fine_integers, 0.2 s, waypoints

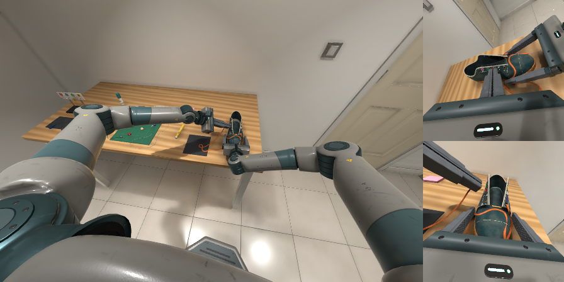R 726 55 27, 93 17 -33, 18 -98 0, 108. L 736 113 97, 51 -67 -54, -85 -29 -44, 1. Camera 132 24 650, 63 19 -75, 29 -96 0
72577,5532,2669,-24683,-2180,-17572,10782,73587,11285,9721,19404,-17530,13943,147

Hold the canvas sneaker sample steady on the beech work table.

73557,5820,3526,-24504,-2156,-17776,10782,73572,11337,9713,19408,-17525,13945,0
